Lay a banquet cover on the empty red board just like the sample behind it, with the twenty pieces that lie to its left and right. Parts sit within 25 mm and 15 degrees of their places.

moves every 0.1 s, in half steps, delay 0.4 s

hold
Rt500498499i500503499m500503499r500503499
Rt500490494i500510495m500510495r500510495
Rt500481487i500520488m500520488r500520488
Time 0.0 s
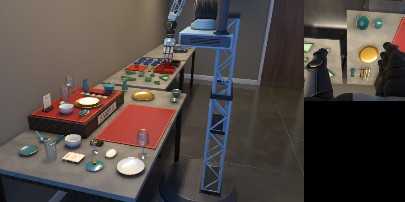C522 R542627819500600499472499404152t500408676i530590678m500590678r470590678e580453791

Rt500476482i500521486m500521486r500521486
Rt500480484i500519486m500519486r500519486
Ri500512491m500512491r500512491
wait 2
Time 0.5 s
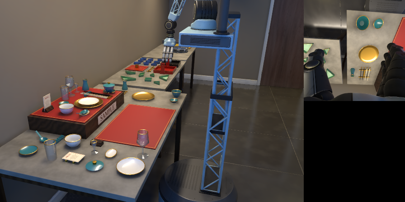C522 R542627819500600499472499404152t500393666i530607669m500607669r470607669e580452791

R498502499500502500500
R491512496500514500500
R480524492500530500500
R466538486500548500500
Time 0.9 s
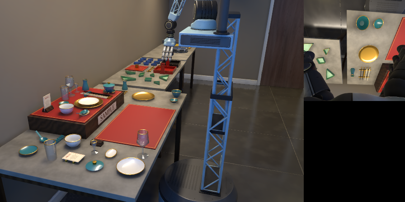C522 R542627819500600499472499404152t500381656i530618660m500618660r470618660e580452791

R457548482500560500500
R452554479500568500500
R450556479500572500500
R445560478500578500500
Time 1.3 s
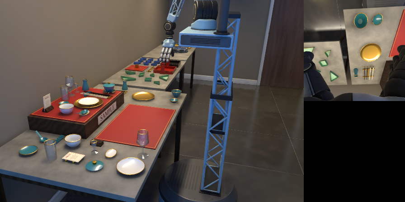C522 R538632818500600499453499412152t500380655i530618660m500618660r470618660e571455792

R441566477500584502500
R436572474500588502500
R436574472502592500500
R434574473502594500500
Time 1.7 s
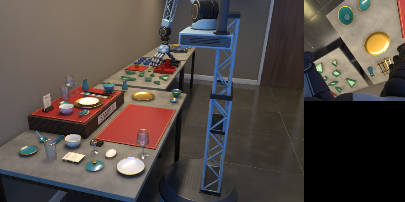C522 R527644814499600499415499448152t500380655i530618660m500618660r470618660e551463793

R432576473500596500500
R434576473500596502500
R436576472502596501500
R433576471502594501500
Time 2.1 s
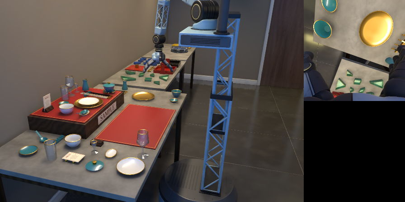C522 R514659808499600500401499512152t500380655i530618660m500618660r470619660e529476790

R431574471500594502500
R436570474500590502500
R443564477502582501500
R456550480502562500500
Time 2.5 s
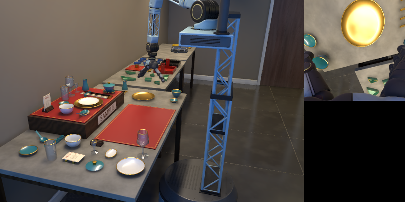C522 R500675803499600501433499574152t500380656i530619660m500618660r470619660e511492786

R470532487500540500500
R486514495500518502500
R498504499
hold
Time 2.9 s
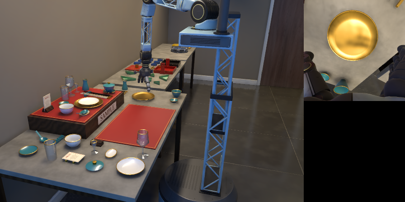C522 R489689798500600501485499599152t500380656i530619660m500618660r470619660e498505778

hold
R500500500500500500500
hold
R500508500t500504503i500496502m500496502r500496502
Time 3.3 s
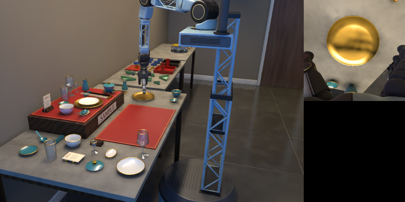C522 R487691797500600501494499600152t500380656i530619660m500618660r470619660e497507778

R500524498t500502502i500499501m500499501r500499501
R501542496498500500500t500504503i500498501m500498501r500498501
R503556495t500502502i500498501m500498501r500498501
R502556500498500500500t500501500i500499500m500499500r500499500
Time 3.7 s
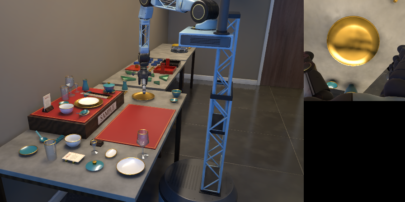C522 R487691797500600501494499600152t500380656i530618660m500618660r470618660e497507778

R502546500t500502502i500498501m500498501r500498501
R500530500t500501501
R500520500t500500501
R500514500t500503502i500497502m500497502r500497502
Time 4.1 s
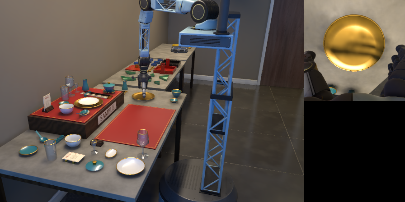C522 R487700796500600500494500600152t500383658i530615662m500615662r470615662e497515779

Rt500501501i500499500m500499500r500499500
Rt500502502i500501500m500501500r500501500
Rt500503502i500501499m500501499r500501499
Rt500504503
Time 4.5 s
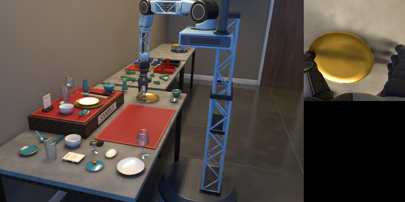C522 R487706796500600499494501600152t500382658i530614663m500614663r470614663e497523780

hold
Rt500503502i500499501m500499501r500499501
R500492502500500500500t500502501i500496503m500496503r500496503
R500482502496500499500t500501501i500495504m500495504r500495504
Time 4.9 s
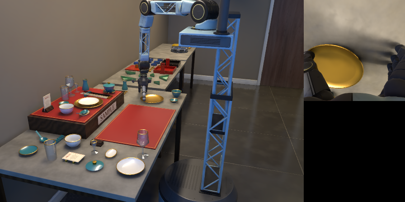C522 R487707796500600498494502600152t500382657i530613663m500613663r470613663e498523780

R500482502
Rt500499499i500495503m500495503r500495503
R500498498t500502501i500498501m500498501r500498501
Rt500504503i500498501m500498501r500498501
R502500489t500502502i500498501m500498501r500498501
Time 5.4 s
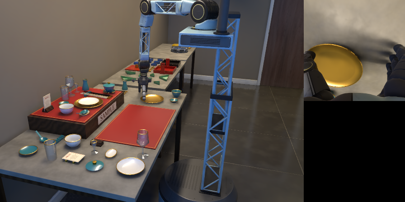C522 R487704796500600496494504600152t500383658i530609666m500609666r470609666e498521780

R502500475t500505505i500497503m500497503r500497503
R506500455t500507506
R508500438t500500501i500501500m500501500r500501500
R510500428t500504503i500497502m500497502r500497502
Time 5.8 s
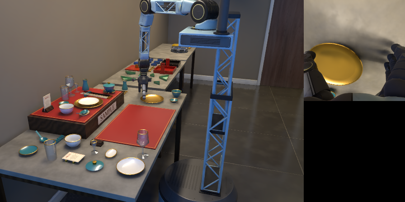C522 R487704796500600496494504600152t500385659i530606667m500606667r470606667e498521780

R509500424i500499500m500499500r500499500
R510500422t500506505
R510500422t500504503i500499501m500499501r500499501
R515500435498512500500t500505503i500498502m500498502r500495503
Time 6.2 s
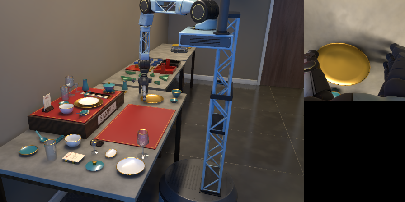C522 R488704788500600496494504600152t500389664i530604670m500604670r470604670e497520779

R519500452498526500500t500502501i500501500m500501500r500497502
R528500469498540500500i500501499m500501499
R529502477498550500500i500501499m500501499r500497501
R531502482498554500500
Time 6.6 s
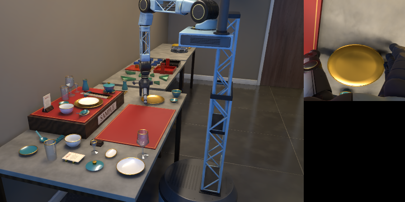C522 R491704772500600497494503600152t500392667i530603670m500603670r470606669e496519778

R531500484498554500500r500496502e571514555
R527500485498548500500e572518553
R523500486498540500500r500497502e564520546
R516502488498528500500r500493504e549516532
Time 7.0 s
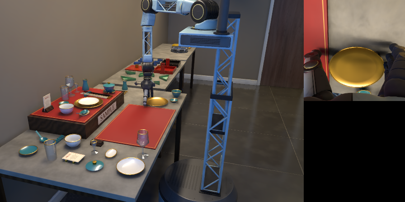C522 R495704764499600497519503598152t500394668i530603670m500603670r470605669e502520783

R510502491500520502500e534512523
R505500497500512502500e522506513
Rr500496502
hold
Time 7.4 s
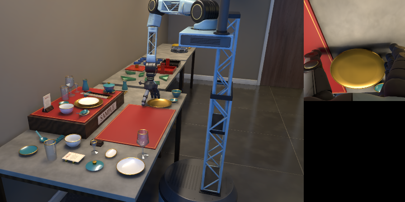C522 R501704762498600496551504586152t500394668i530603670m500603670r470607668e514523793

hold
R500502498t500497498i500503498m500503498r500500499
R502504500t500494495i500506495m500506495r500504496
Rt500491493i500510493m500510493r500510493
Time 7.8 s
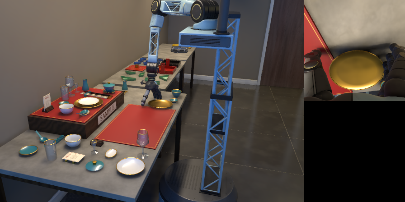C522 R502704761498600497559504581152t500394668i530603670m500603670r470603670e519524796

Rt500489490i500512492m500512492r500515490
Rt500491492i500510494m500510494
Ri500506496m500506496r500507496
hold
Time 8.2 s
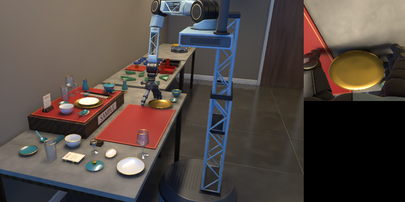C522 R503704760498600497559504581152t500390664i530609666m500609666r470607667e519525796

R500496500
R500484500t500499499
R503468497500498500500
R520452489501490498500
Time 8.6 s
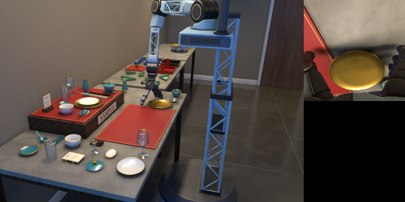C522 R503704761497600497559504580152t500381657i530618660m500618660r470619660e519525796

R540446478503478497500
R563458464505464497500
R578474457505458497500
R567486463505464497500
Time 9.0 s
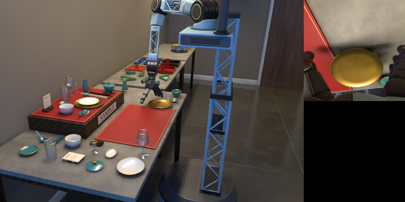C522 R504698760498600497557504582152t500381656i530618660m500618660r470619660e519519796

R545494475503476497500
R521498487501488498500
hold
R502500500
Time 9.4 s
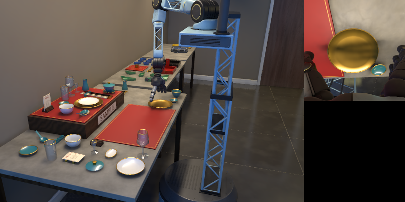C522 R518692752500600501534499594152t500381656i530618660m500618660r470619660e521516797

R500500500500500500500
R500500500
R500504500t500501501i500498501m500498501r500498501
R501522498496500501500i500499500m500499500r500499500e515520511
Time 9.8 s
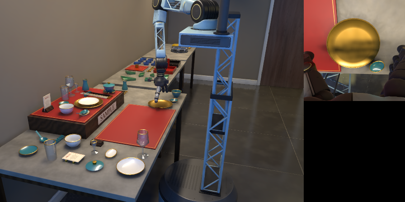C522 R521691751501600502528498596152t500381656i530618660m500618660r470619660e521516797

R503540495492500502500t500503502i500499501m500499501r500498501e524542515
R503550497490500502500t500501501i500499501m500499501r500499501
R502548500t500499499
R500540498497500503500t500501501i500498501m500498501r500499501
R500526498t500503503i500497502m500497502r500497502
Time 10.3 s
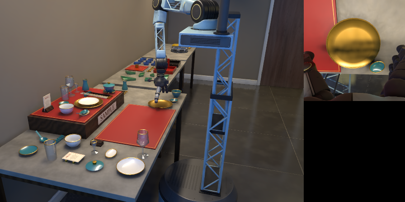C522 R521693751500600501528499596152t500381656i530616661m500616661r470617661e522518797

R500512500t500505504i500497502m500497502r500497502
Ri500497502m500497502r500497502
R500500500t500500501i500500499m500500499r500499499
Rt500499500i500501499m500501499r500501499
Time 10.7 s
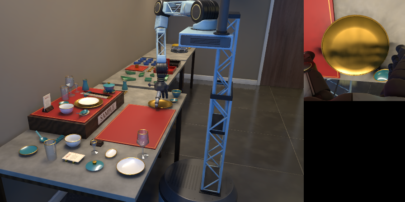C522 R521703750499600496528504596152t500382657i530616662m500616662r470616661e525527799

Rt500499499r500501499
hold
Rt500505504i500496502m500496502r500495503
R500498500t500507506i500492505m500492505r500492506
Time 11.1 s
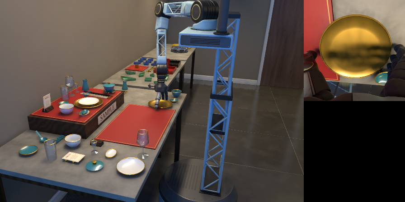C522 R521704750498600496528504596152t500386660i530612664m500612664r470613663e526529800

R500496500i500494504m500494504r500494504
Rt500502501i500498501m500498501r500498501
Rt500503501i500499500m500498501r500498500
Rt500504502i500498501m500497502r500498501
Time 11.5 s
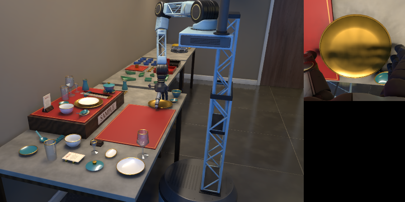C522 R521704750498600496528504596152t500388662i530610665m500610665r470611665e526529800

R498500490m500497502
R494500477
R489500455
R485500436
R481500422t500499500
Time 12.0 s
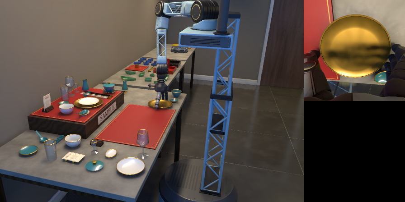C522 R521704750498600496528504596152t500392665i530607666m500609666r470607667e526529800

R480498416502500500500i500501500
R480498414
R480498414504500499500i500500501e455536467
R480498414t500501501i500499501r500499501
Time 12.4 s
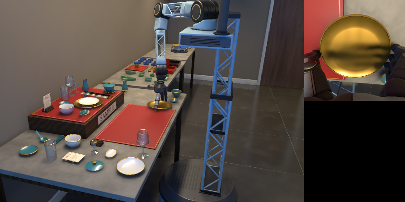C522 R519704740499600496528504596152t500394666i530606667m500609666r470606667e521533797

R480500414i500498501
R478500417500500500500m500496503r500499501
R478500415t500502501i500498501r500498501
R478500415
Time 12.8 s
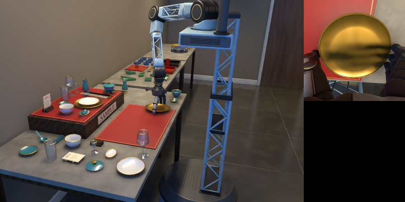C522 R515703722499600498528502596152t500393666i530607668m500608666r470606667e511540789

R478500415i500498501m500495503r500498501e461536458
R476500417e463536455
R476502417m500496502e462536452
R474502416e461532450
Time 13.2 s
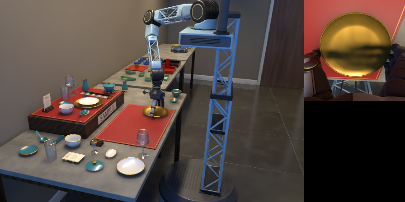C522 R511703705500600499528501596152t500394667i530605668m500608667r470605668e501547780

R475502413
R478502415
R478502417
R477500419
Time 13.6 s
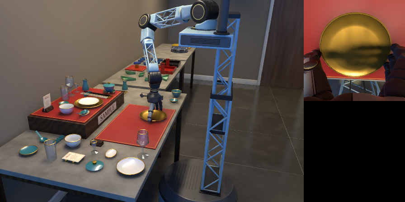C522 R507703690500600499528501596152t500395667i530605668m500608667r470605669e495553773

R479500421e473528449
R482502432e482528457
R486502450
R493500471
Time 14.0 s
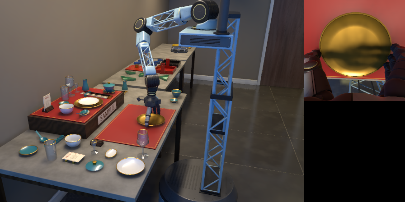C522 R501703671500600499528501596152t500394667i530605668m500608667r470605669e484560757

R497500488
Rm500497502
hold
Rt500502501
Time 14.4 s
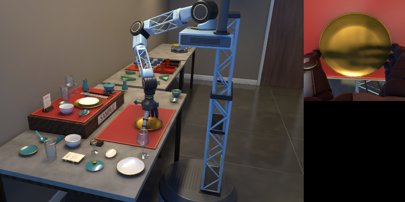C522 R498703658500600499528501596152t500394667i530605668m500608667r470605669e481564749

R500502500t500501501i500500501m500498501r500500501
Rt500499500i500501500m500499500r500501500
R500504500t500499499m500500499
Rt500499499i500501499m500501499r500501499
